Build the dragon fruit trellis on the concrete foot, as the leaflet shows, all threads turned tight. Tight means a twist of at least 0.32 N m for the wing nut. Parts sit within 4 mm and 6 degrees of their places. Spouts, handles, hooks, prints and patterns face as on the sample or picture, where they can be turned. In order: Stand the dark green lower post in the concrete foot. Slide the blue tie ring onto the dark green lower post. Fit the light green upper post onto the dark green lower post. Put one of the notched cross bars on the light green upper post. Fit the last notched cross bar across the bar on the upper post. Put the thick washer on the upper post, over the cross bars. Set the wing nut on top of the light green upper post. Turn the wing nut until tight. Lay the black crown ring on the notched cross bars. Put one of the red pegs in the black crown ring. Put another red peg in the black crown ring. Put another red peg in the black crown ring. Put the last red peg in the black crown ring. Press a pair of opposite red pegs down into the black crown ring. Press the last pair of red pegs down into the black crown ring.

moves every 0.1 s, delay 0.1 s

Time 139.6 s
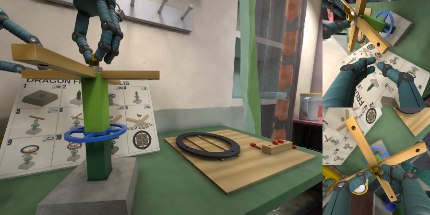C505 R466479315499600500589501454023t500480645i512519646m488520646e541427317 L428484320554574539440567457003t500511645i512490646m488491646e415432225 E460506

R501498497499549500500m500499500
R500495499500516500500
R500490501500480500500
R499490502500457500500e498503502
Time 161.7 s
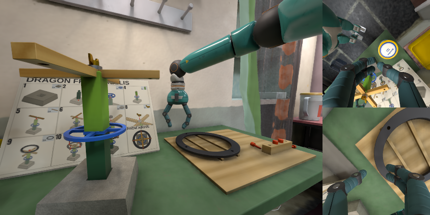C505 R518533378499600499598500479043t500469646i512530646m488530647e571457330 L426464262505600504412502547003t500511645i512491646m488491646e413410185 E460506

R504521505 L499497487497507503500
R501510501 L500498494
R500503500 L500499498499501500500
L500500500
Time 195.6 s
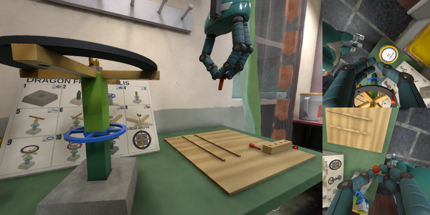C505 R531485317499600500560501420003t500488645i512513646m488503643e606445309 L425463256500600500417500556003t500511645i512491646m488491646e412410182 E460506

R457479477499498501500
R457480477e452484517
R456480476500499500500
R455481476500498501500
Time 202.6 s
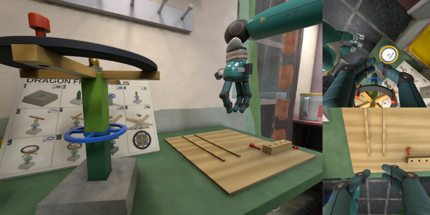C505 R562511349502600498590499544025t500478646i512520647m488520646e616447299 L425463256500600500417500556003t500511645i512491646m488491646e412410182 E460506

R535528524501485501500
R535529523501485500500
R534529524500485500500
R534529524500485500500
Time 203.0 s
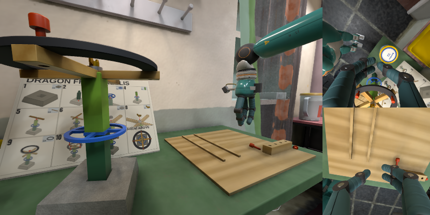C505 R578524359501600499578500562025t500478646i512520647m488520646e616448299 L425463256500600500417500556003t500511645i512491646m488491646e412410182 E460506

R532530522501486500500
R528531519501487500500
R521528514501489500500
R510523507501493500500
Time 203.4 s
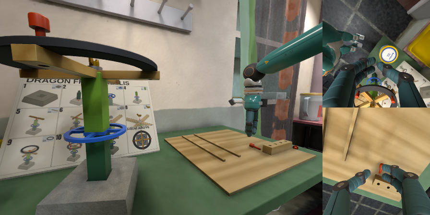C505 R592538369501600499563500578025t500478646i512520647m488520646e614451304 L425463256500600500417500556003t500511645i512491646m488491646e412410182 E460506

R503514502
R500506500500499500500
hold
hold
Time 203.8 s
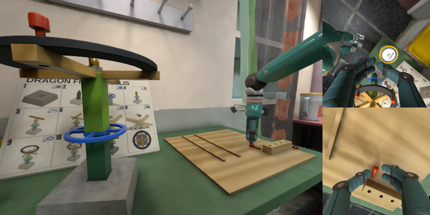C505 R595544370501600499558500582025t500478646i512520647m488520646e612453306 L425463256500600500417500556003t500511645i512491646m488491646e413410182 E460506

hold
R500504500501499500500
R499509500501498501500
R499510500
R500509500500499500500
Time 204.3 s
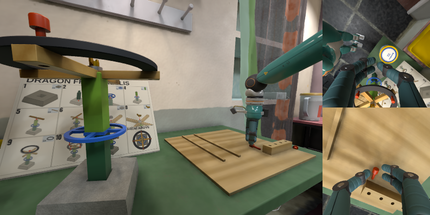C505 R594546370500600500557500582025t500478646i512520647m488520646e612453307 L425463256500600500417500556003t500511645i512491646m488491646e413410182 E460506

R500507500
R500505500
R500503500
hold
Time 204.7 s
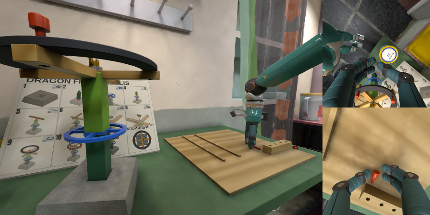C505 R594549370500600500556500583025t500478646i512520647m488520646e612454308 L425463256500600500417500556003t500511645i512491646m488491646e413410182 E460506

hold
Rt500505500i500496500m500496500
Rt500506500i500495500
Rt500506500i500495500m500496500
Rt500506500i500495500m500496500
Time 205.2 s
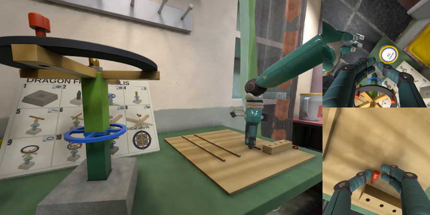C505 R594550370500600500556500583019t500482646i512517647m488518646e611455308 L425463256500600500417500556003t500511645i512491646m488491646e413410182 E460506

Rt500506500i500495500m500496500
Rt500506500i500495500m500496500
Rt500500499i500495500m500501500
Ri500495500
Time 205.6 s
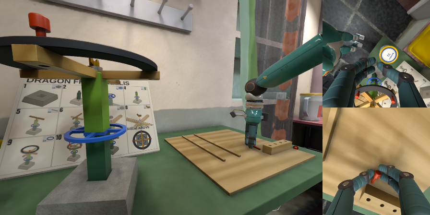C505 R594550370500600500556500583009t500487646i512512647m488515647e612455308 L425463256500600500417500556003t500511645i512491646m488491646e413410182 E460506

Ri500495500m500500499
Rt500501500i500499500m500499500
Rt500505499i500498499m500496499
Rt500509497i500496497m500493498
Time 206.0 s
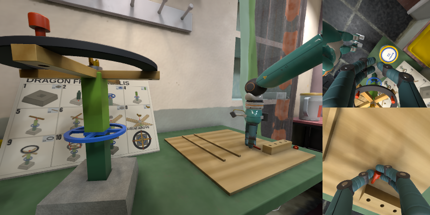C505 R594550370500600500556500583008t500486645i512507647m488516647e611455308 L425463256500600500417500556003t500511645i512491646m488491646e412410182 E460506

Rt500511496i500494497m500491497
Rt500509496m500490497
Ri500497499
Ri500498499m500489496
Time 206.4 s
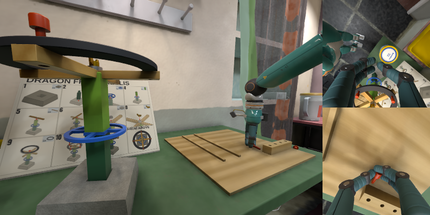C505 R594550370500600500556500583002t500490645i512502644m488516647e611455308 L425463256500600500417500556003t500511645i512491646m488491646e413410182 E460506

hold
R500499500m500488496
R500493500
R500486500500501500500
